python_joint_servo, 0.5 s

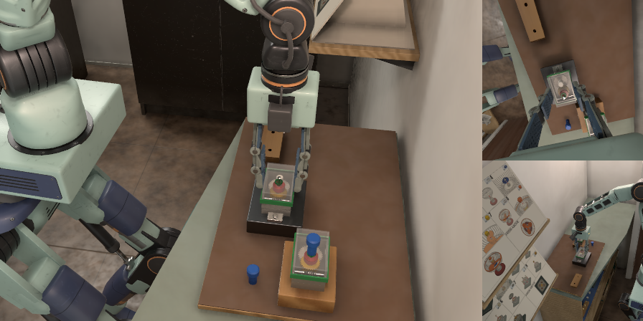R joints 43 20 42 113 -17 53 -84, 455 -51 98, 1 0 -100, 100 4 1, 46. Torso joints 277. Camera 520 -656 669, -15 73 -66, 98 21 0
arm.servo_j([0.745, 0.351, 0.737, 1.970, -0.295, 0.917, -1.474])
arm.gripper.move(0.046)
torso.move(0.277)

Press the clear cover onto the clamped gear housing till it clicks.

arm.servo_j([0.749, 0.356, 0.738, 1.958, -0.287, 0.934, -1.484])
arm.gripper.move(0.061)
